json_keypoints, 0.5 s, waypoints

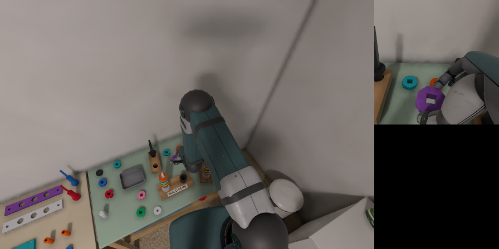R 510 164 141, 11 42 -90, 97 -24 0, 25, tips 15 19 124, 15 74 125, 7 44 65. Base. Camera 16 164 1055, 62 -8 -78, -12 -99 0
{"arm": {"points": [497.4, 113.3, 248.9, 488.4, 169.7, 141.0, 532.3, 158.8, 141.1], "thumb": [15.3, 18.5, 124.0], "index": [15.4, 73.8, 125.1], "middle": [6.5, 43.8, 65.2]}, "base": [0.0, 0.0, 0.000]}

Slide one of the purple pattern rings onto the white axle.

{"arm": {"points": [432.7, 159.1, 345.2, 422.6, 213.3, 237.6, 452.8, 210.4, 237.6], "thumb": [16.1, 29.0, 122.2], "index": [16.5, 63.4, 123.2], "middle": [6.5, 44.8, 63.5]}, "base": [0.0, 0.0, -0.001]}
